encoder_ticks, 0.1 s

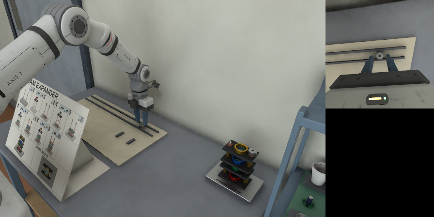R joints -9 60 75 0 46 10, 707 101 44, -1 -1 -100, -1 -100 1, 37. Torso joints 558. Base. Camera 93 -557 629, 65 57 -51, 66 -75 0
1946,2726,2896,2044,2574,2163,37,558,0,0,2048

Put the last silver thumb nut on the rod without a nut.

1946,2732,2893,2044,2571,2164,37,558,0,0,2048
